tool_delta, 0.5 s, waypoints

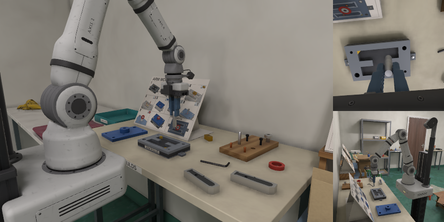R 29 197 873, 1 100 0, 67 -1 -74, 15. Camera 344, 0 21 98, 100 2 0

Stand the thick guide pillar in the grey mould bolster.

R435404513500499500490
